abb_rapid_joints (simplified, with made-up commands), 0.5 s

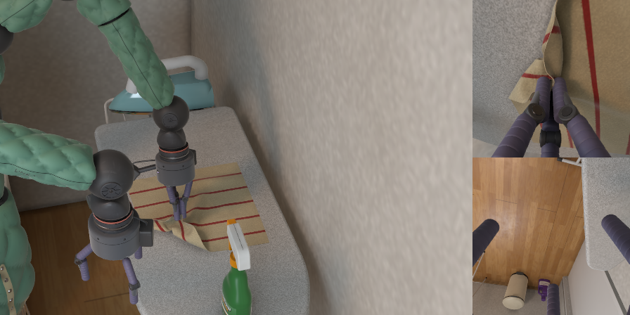R joints -30 27 15 87 -20 63 40, 494 32 1107, 0 0 -100, 0 100 0, 102. L joints 34 4 30 108 -7 24 30, 398 373 924, 17 -17 -97, -85 48 -23, 4. Torso joints 262. Camera 1072 -661 2155, -35 67 -65, 88 48 3
T_ROB_R: MoveAbsJ [-29.5,26.7,14.5,87.4,-19.6,62.9,40.2], v10, fine, tool0;
T_ROB_R: g_MoveTo 101.9;
T_ROB_L: MoveAbsJ [34.3,4.2,29.9,108.0,-6.7,24.2,29.8], v10, fine, tool0;
T_ROB_L: g_MoveTo 3.9;
Set_torso [261.5];

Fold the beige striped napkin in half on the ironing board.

T_ROB_L: MoveAbsJ [54.3,6.5,28.0,100.8,27.2,36.7,-18.9], v200, fine, tool0;
T_ROB_L: g_MoveTo 0.0;
